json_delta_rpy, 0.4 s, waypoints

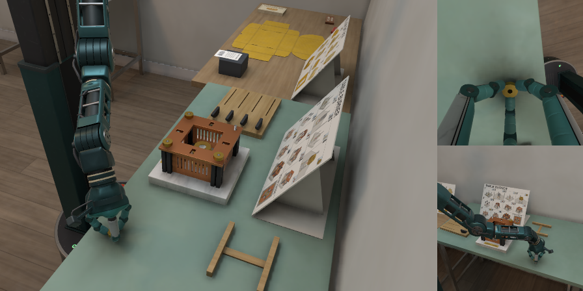R 355 -455 21, 0 0 -100, -70 71 0, 22, tips 0 -19 152, 16 9 152, -18 10 152. Base. Camera 758 -937 768, -23 75 -62, 94 33 5

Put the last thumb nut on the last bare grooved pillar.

{"arm": {"position": {"x": -0.8, "y": 0.3, "z": 41.0}, "grip": 0.05, "thumb": {"thumb_x": 0.0, "thumb_y": 9.4, "thumb_z": -4.1}, "index": {"index_x": -11.2, "index_y": -6.5, "index_z": -5.7}, "middle": {"middle_x": 9.8, "middle_y": -5.8, "middle_z": -4.8}}, "base": {"forward": 0.1, "left": 0.0, "turn_left": 0.0}}
